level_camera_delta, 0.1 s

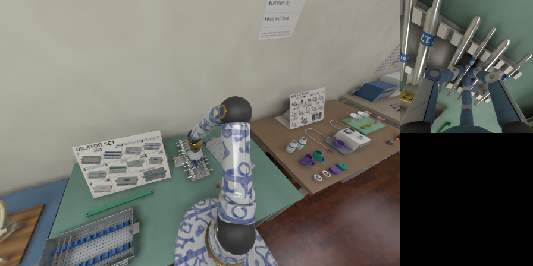R -27 739 480, 0 100 0, 35 0 -94, 4, tips 0 -14 146, 4 5 145, -7 6 145. Base. Camera 768, 0 70 72, 100 0 0

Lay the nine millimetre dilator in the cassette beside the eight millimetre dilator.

R500497500500500500496t500511494i487490491m512492492
